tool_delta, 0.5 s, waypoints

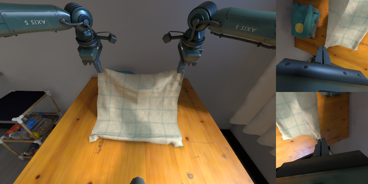R 183 215 460, 0 94 34, 3 -34 94, 2. L -170 217 470, 2 94 34, -3 34 -94, 2. Base. Head 0 36. Camera 1223, 0 59 81, 100 0 0

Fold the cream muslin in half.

R500520541500500500501 L500480541500500500501 B500500500
